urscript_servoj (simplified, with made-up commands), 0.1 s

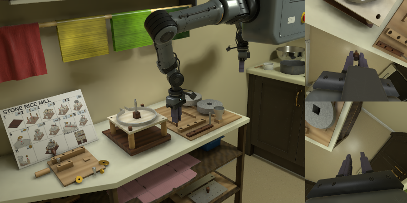R joints 92 51 -122 116 -61 -11 -71, 385 -266 242, 0 1 -100, 67 -75 -1, 28. L joints 64 87 -114 123 -46 -26 132, 221 411 170, 0 0 -100, 27 -96 0, 18. Torso joints 789. Base. Camera -762 1199 776, 77 -51 -37, -58 -82 -6
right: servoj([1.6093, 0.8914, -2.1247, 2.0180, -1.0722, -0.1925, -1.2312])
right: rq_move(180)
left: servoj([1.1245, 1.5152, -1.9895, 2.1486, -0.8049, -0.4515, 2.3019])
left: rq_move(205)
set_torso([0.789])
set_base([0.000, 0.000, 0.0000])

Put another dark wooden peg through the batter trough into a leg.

left: servoj([1.1362, 1.5165, -1.9770, 2.1533, -0.8304, -0.4444, 2.3059])
left: rq_move(251)
